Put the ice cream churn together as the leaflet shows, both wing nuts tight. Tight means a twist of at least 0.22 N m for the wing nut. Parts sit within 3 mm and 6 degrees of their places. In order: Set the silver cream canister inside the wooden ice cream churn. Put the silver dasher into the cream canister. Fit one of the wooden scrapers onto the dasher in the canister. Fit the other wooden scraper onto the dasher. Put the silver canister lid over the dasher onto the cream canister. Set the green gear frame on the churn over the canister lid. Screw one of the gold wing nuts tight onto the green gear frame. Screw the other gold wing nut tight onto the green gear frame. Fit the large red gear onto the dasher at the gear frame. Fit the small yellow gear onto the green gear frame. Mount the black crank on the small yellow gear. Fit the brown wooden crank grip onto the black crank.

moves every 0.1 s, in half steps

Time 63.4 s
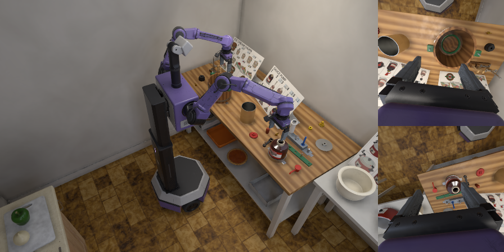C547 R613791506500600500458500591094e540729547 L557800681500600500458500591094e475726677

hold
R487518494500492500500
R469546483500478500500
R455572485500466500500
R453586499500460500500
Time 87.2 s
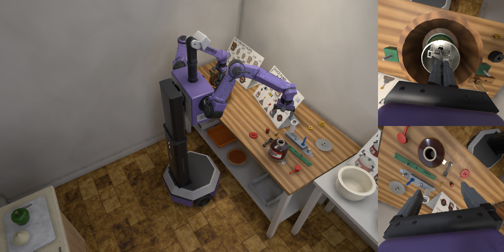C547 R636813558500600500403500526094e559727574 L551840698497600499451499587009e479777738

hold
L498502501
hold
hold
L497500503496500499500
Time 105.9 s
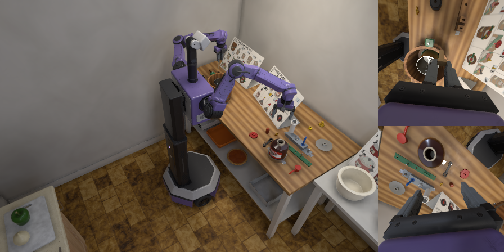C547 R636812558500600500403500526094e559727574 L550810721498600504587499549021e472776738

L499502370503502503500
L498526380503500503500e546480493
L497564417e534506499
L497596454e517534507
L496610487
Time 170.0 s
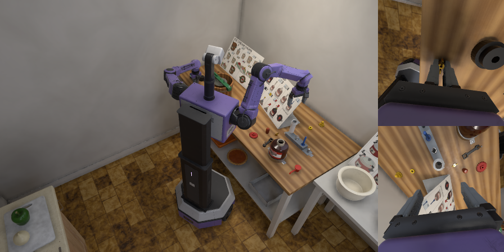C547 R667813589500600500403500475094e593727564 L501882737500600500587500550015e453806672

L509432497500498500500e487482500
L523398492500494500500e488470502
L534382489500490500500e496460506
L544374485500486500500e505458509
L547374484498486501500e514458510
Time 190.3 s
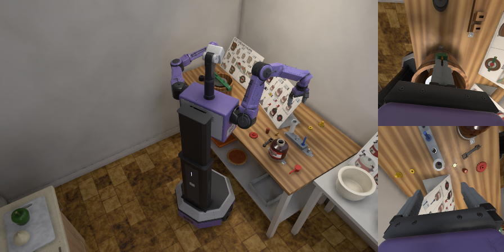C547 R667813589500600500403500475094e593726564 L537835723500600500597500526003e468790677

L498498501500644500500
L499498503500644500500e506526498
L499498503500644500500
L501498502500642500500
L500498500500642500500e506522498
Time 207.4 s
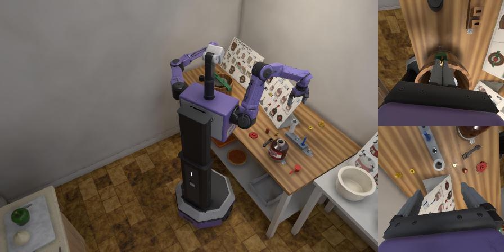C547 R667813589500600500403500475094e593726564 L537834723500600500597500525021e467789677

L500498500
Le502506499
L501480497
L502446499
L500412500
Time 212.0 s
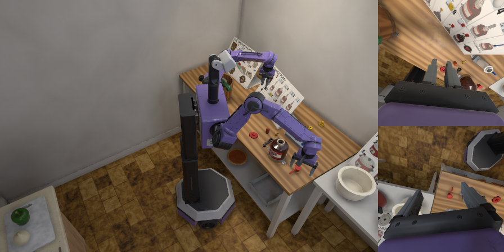C547 R636813455500600500420500560094e572726499 L625807632500600500580500439022e557777682

B500500422
B500500426
B500500431
L499500503 B500500436
B500500443
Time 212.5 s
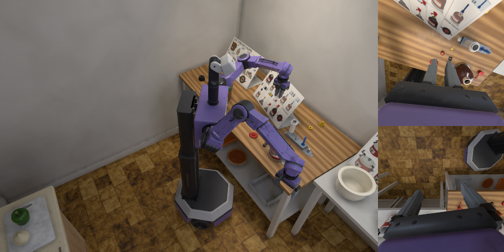C547 R607813427500600500438500578094e556726486 L641807601500600500562500421022e589777666

R501500502 B500500449
B500500457
B500500464
B500500472
L499500503 B500500480
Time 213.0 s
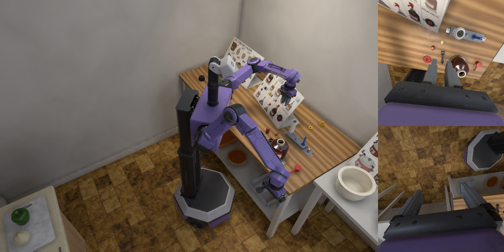C547 R589813416500600500449500586094e545726480 L646807583500600500550500414022e605777653

R503498501 B500500489
R503498503 L499500504
hold
R501500502
hold
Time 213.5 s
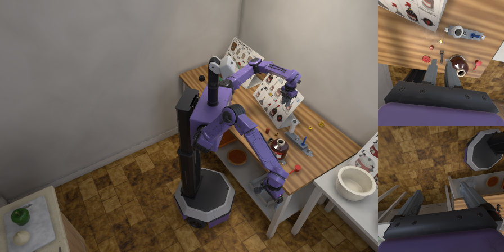C547 R588812415500600500450500587094e544726480 L646807582500600500549500413022e606777652

hold
L495540497500496500512
L491580497500492500500
L489614497500488500500
L489622497500486500500
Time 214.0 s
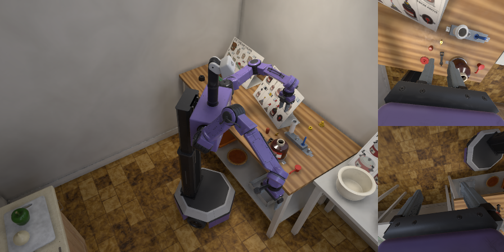C547 R588813415500600500450500587094e544726480 L645820582500600500554500416034e605781653

L491624499500486500500
L492624496500486500500e495544510
Re498502501 L495622497499486498500e496544506
L497624497499486498500e498542501
L497622497499486498500e498540501
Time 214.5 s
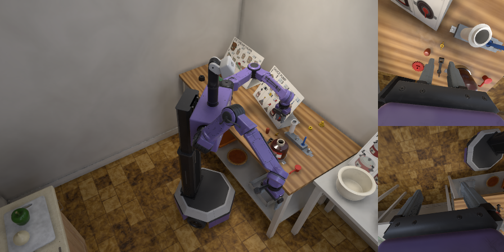C547 R588812415500600500450500587094e544726480 L644846581500600500562500422034e604790655

L499624498500486500500
L509618503500486500500
R500500500 L520608510500486500500
L520574510
L511540507
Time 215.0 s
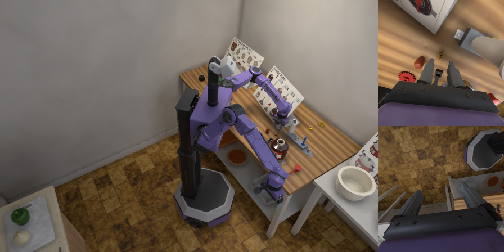C547 R588813415500600500450500587094e544726480 L646868582499600500569501427034e605796654

hold
hold
L500498500499500498500
hold
hold
hold
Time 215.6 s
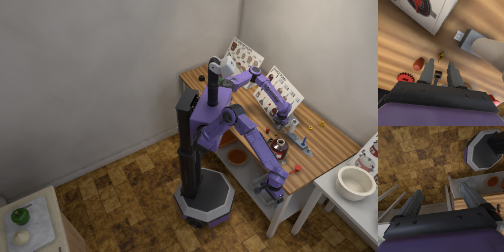C547 R588813415500600500450500587094e544726480 L647869582500600500569500428034e605797654

L500500500
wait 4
L502500499
L501500497
hold
hold
hold
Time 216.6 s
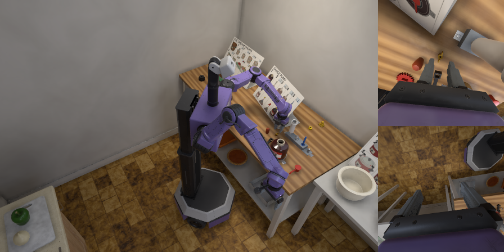C547 R588813415500600500450500587094e544726480 L647869582500600500569500428034e605797653

L501540502500504500500
L501576502500506500500
L499586503
L500566500e501528491
L500536500
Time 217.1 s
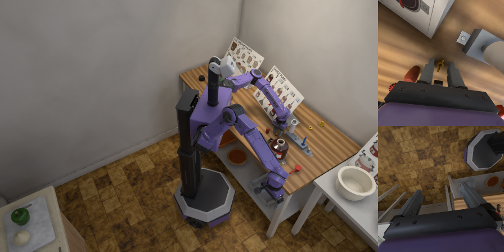C547 R588813415500600500450500587094e544726480 L647881582500600500567500426034e606800652

hold
hold
L498500501500500500466
hold
hold
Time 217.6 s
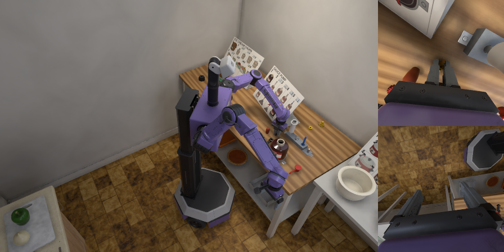C547 R588813415500600500450500587094e544726480 L647882582500600500567500426015e606802651

hold
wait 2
Re497510503 L500458500e495494510
L500416500e493480517
L502382499e492468520
L500372500e494460515
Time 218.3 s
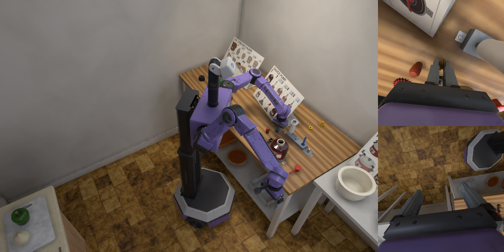C547 R588813415500600500450500587094e544727480 L647872582500600500567500426015e605799654

L500372500e497460509
L500372500e498462507
L500372500e499464504
L500372500
L498372501
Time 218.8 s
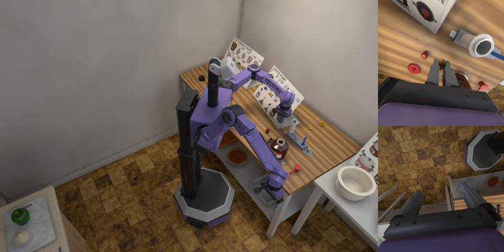C547 R588813415500600500450500587094e544727480 L647845583500600500567500426015e604791655

L499372496
L493376485
L487386466
L475420432e533464453
L465454406e542474437
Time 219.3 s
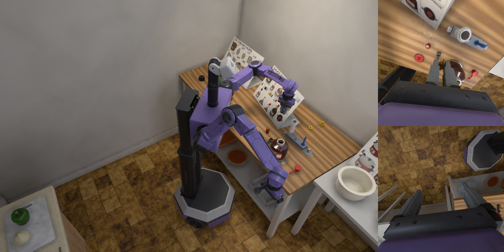C547 R588812416500600500450500587094e544727480 L645821578500600500567500426015e607782651

L469484420
L482494451
hold
hold
hold
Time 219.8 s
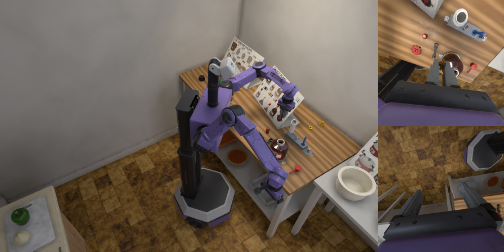C547 R588813415500600500450500587094e544727480 L641819567500600500567500426015e612780644

hold
B500500502
B500500508
B500500518
B500500528
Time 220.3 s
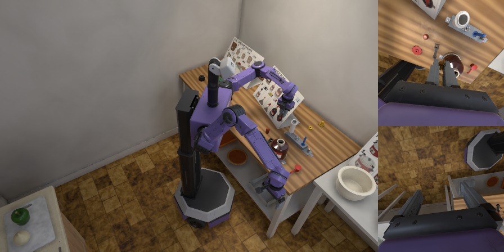C547 R591813417500600500448500586094e545727481 L641819570500600500569500427015e610780647

R503498503 L499500504 B500500538
L499500504 B500500546
B500500555
R501500502 B500500562
L499500503 B500500568
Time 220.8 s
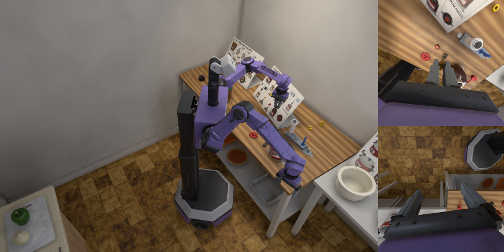C547 R614813433500600500434500575094e558727488 L636819592500600500580500440015e592780662

B500500573
B500500578
R501498502 B500500582
B500500584
B500500586
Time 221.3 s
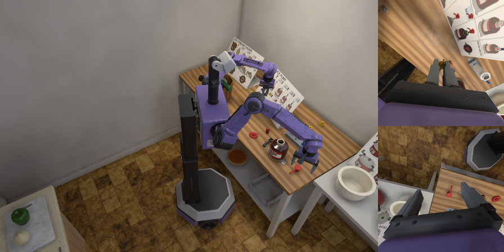C547 R644812466500600500416500554094e575727503 L620819626500600500594500465015e558780680

B500500586
R498500501 B500500584
B500500581
B500500578
R499500498 B500500574
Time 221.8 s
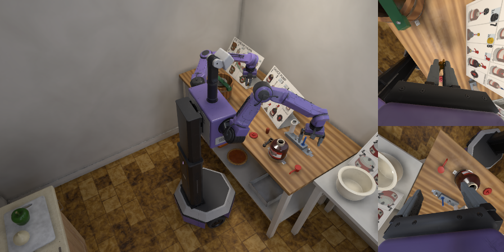C547 R664813509500600500404500527094e587727523 L594819654500600500600500494015e519780688

B500500569
B500500562
B500500554
B500500546
R501500496 B500500537
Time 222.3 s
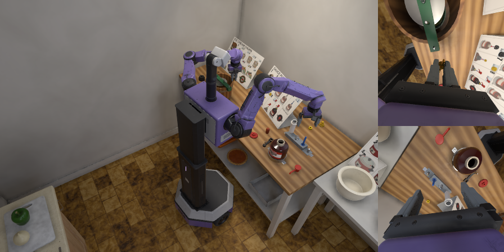C547 R670812542500600500400500505094e592727540 L571819669500600500599500516015e490780686

L502498499 B500500528
B500500518
L504500499 B500500509
R501500496 L503500497
hold
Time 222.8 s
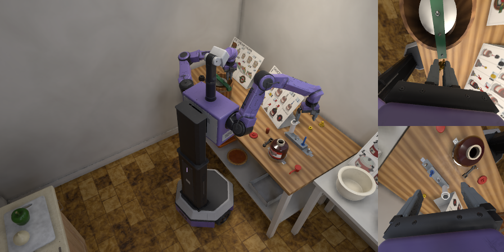C547 R671812551500600500400500499094e593727544 L564819673500600500598500522015e483780684

hold
hold
hold
L504532499
L508564497500502500500
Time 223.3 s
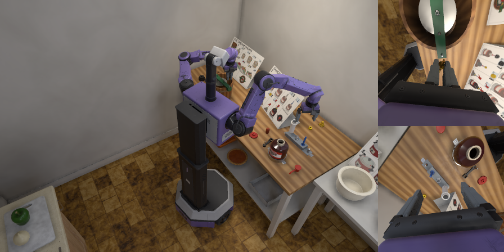C547 R671812551500600500400500499094e593727544 L565820672500600500598500522015e483780684

L507582496
L506572498
L502546499
hold
hold
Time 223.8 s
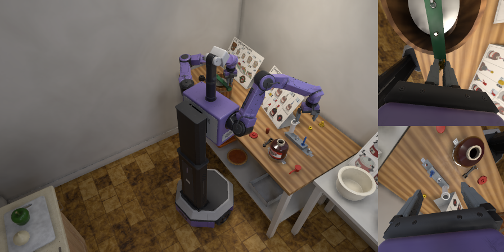C547 R671812551500600500400500499094e593727544 L566833672500600500598500521015e483785685

L499502498
hold
hold
hold
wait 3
L500506500
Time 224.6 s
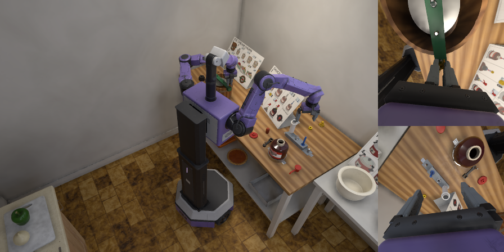C547 R671812551500600500400500499094e593727544 L566833672500600500598500521015e483786685

L501514502
L500522500e498514501
L500522500e496516501
hold
L500506500
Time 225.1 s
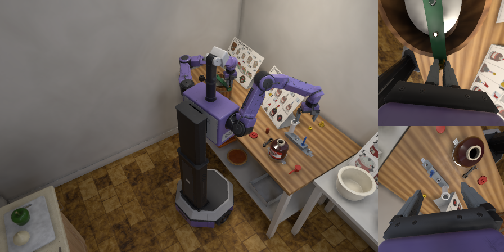C547 R671812551500600500400500499094e593727544 L566837672500600500598500521015e483788685

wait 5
L498498501
hold
hold
L496498501500540500500
L496498501500582500500
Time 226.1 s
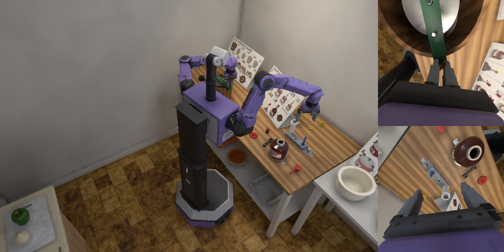C547 R671813551500600500400500499094e593727544 L566837672500600500599500511015e483788685

L496498501500616500500e501520502
L497498503500628500500
L497500503500630500500
L497500503502630499500e504524499
L497500503502630499500
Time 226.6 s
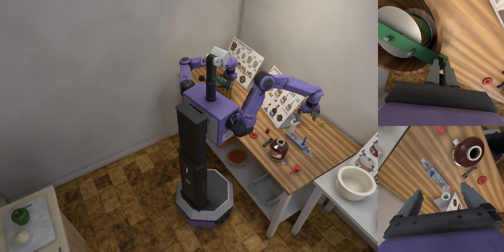C547 R671813550500600500400500499094e592727544 L566837672500600500570500429015e483792685

L497500503500630500500e506528498
L497500503500630500500
L497500503500630500500
L497500503500630500500e503530497
L497500503500630500500
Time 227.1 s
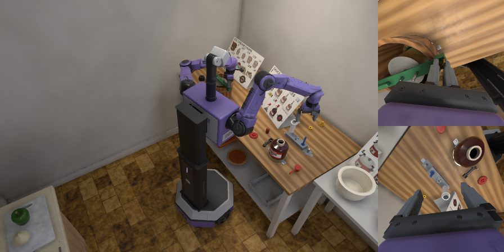C547 R671813551500600500400500499094e593727544 L566837672500600500484500401015e484797685

L497500503500630500500
L497500503500624500500e505528496
L497500503501590502500
hold
hold
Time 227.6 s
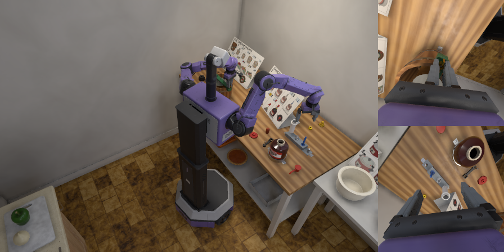C547 R671813551500600500400500499094e593727544 L566837672500600500427500432015e485802684

hold
L497500503500502500500
hold
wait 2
L497500503500500500510
L497500503500500500508
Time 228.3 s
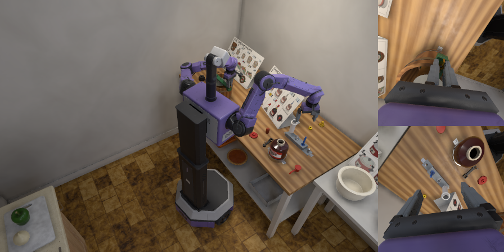C547 R671813551500600500400500499094e593727544 L566837672500600500426500433017e485803684

hold
hold
L502494499
L501482497
L501478497
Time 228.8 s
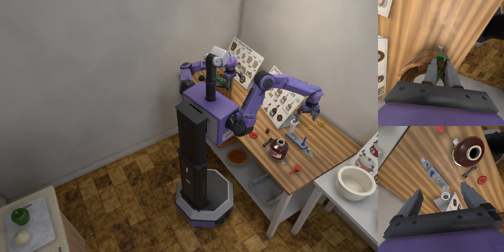C547 R671813551500600500400500499094e593727544 L566836672500600500426500433023e485802684

L499482498
hold
hold
L500500500
hold
hold
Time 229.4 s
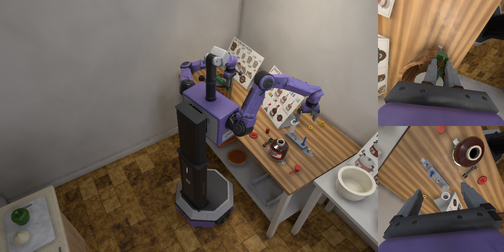C547 R671812551500600500400500499094e593727544 L566834672500600500426500433023e485801684

L500500500500500500525
hold
hold
hold
L500500500500476500500
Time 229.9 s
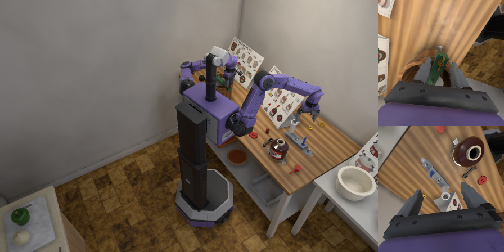C547 R671812551500600500400500499094e593727544 L566834672500600500426500433048e485801684

L500500500500432500500
L500500500500390500500e497474503
L500498500500368500500
L500500500500360500500e494474502
L498498501500358500500
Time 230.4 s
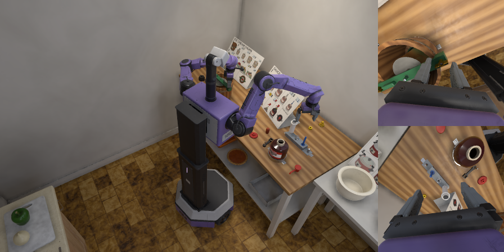C547 R671812551500600500400500499094e592727544 L566834672500600500498500400048e484796685

L498500501500358500500
L500500500500358500500e498476501
L500500500500358500500
L500500500500358500500
L500498500500358500500e496472499
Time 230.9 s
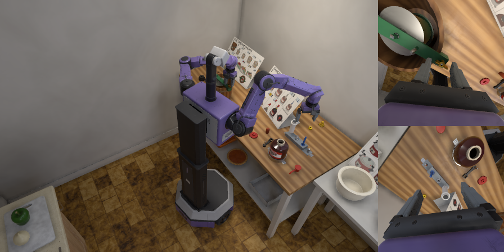C547 R671813551500600500400500499094e593727544 L566834672500600500585500447048e483790685

L499498498500358500500
L499498498500358500500e497476499
L500500500500358500500
L500500500500358500500e497478499
L500500500500358500500
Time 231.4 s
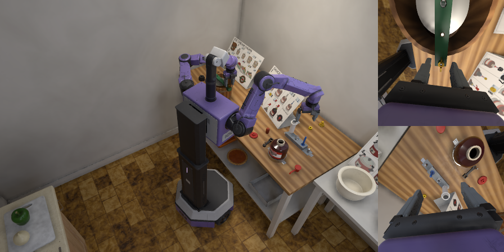C547 R671812551500600500400500499094e592728544 L566834672500600500589500545048e483785685

L500500500500358500500e497480499
L500500500500358500500
L500500500500358500500
L500500500498358501500e497474497
L500498500500358500500
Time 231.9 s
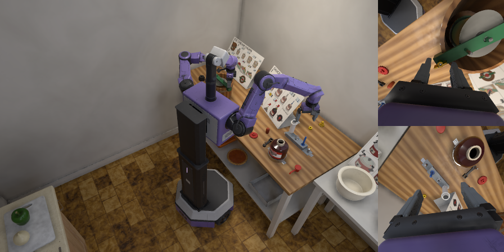C547 R671812551500600500400500499094e593727544 L566834672500600500507500600048e483779684

L500498500500358500500e497478497
L500498500500358500500
L500500500500358500500e499480496
L500500500500358500500
L500500500500358500500
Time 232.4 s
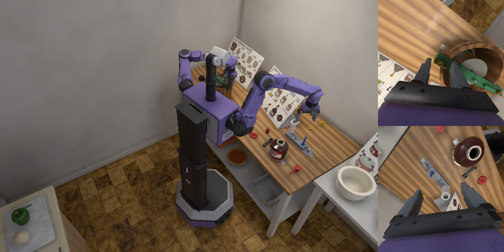C547 R671813551500600500400500499094e593727544 L566834672499600500418499557048e483774683

L500498500500358500500e500474494
L500498500499358498500
L499500498499384498500
L500500500500428500500
L500500500500468500500
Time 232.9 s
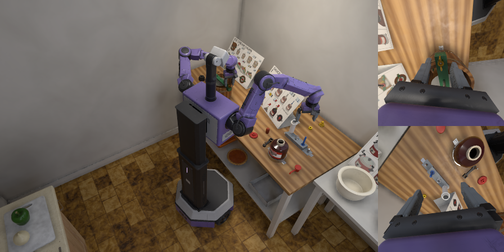C547 R671812551500600500400500499094e593727544 L566834672500600500402500479048e483769682

hold
L500500500500498500460
L499500498500500500460
L499500498500502500471
hold
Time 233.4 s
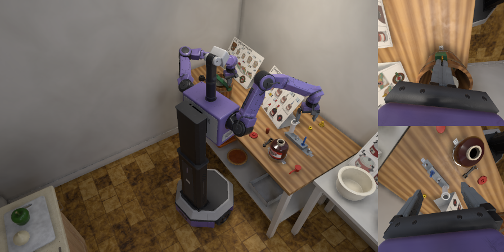C547 R671813551500600500400500499094e593727544 L566834672500600500403500477003e483768682

L499500498500526500500e499514504
L499500498500570500500
L499500498500610500500
L497500499500634500500e498528507
L497500499500642500500
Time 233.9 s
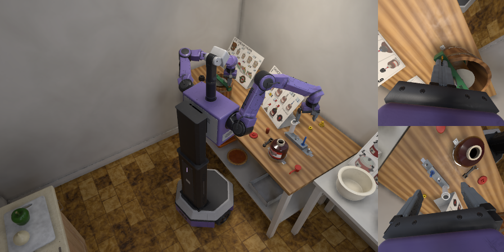C547 R671813551500600500400500499094e593727544 L566834672500600500407500537003e483772683

L497500499500644500500e498530507
L497500499500644500500
L496500499500644500500e502530506
L496500499500644500500
L496500501500644500500e497528505
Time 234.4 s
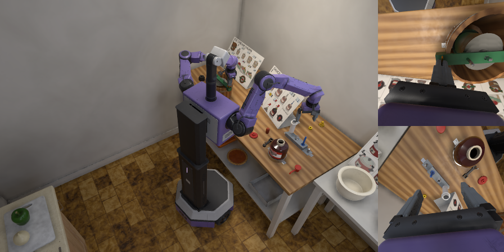C547 R671813551500600500400500499094e593727544 L566834672500600500485500599003e483777684

L494500502502644499500
L494500502502644499500e501532504
L495500504502644499500
L495500504500644500500
L495500504500644500500e499526503
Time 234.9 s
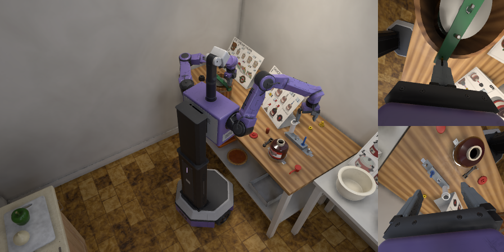C547 R671813550500600500400500499094e593727544 L566834671500600500578500563003e483783685

L495500504500644500500
L496500506500644500500
L497500505500644500500e501526502
L497500505500644500500
L497500505500644500500
